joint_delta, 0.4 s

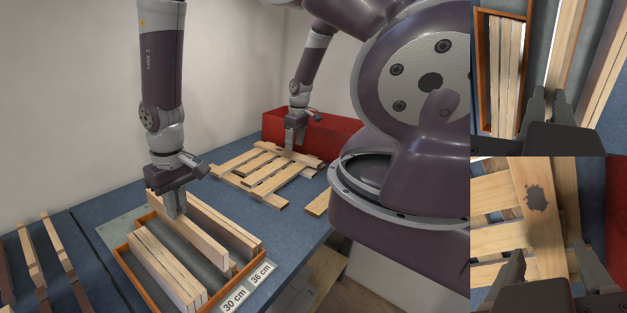R joints 17 59 7 92 1 21 -18, 475 -315 82, 1 0 -100, 0 -100 0, 63. L joints 8 50 5 111 1 13 -9, 430 242 113, 1 0 -100, 0 -100 0, 13. Torso joints 856. Base. Camera 31 448 456, 64 -63 -44, -71 -71 -2

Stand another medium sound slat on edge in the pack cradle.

R498547506464501483502500 L505542511470525479471487 B500500500
